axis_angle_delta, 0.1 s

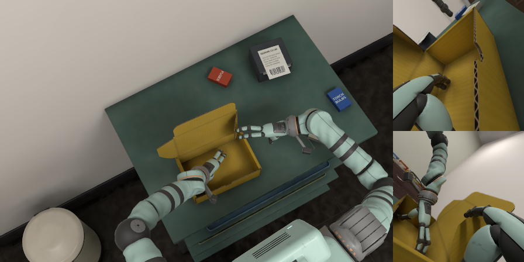R 458 -242 899, 32 55 -77, 39 67 64, 81, tips 13 -28 93, 18 105 95, 3 120 84. L 472 -92 778, 1 -2 -100, -43 90 -2, 81, tips 13 31 89, 18 -110 89, 3 -110 91. Base. Camera 37 166 2469, 33 -16 -93, -56 -82 -5

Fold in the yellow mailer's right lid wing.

right position: -2.1 0.6 0.0; rotation: -0.70 0.53 -0.48 6.9; thumb: 0.0 -0.3 -0.4; index: 0.0 0.5 -0.5; middle: 0.1 0.4 -0.7
left position: 0.2 0.4 3.1; rotation: 0.39 0.37 -0.84 2.4; thumb: 0.4 -0.1 0.1; index: 0.0 0.0 0.0; middle: -0.1 0.6 0.4
base: 0.0 0.0 0.0
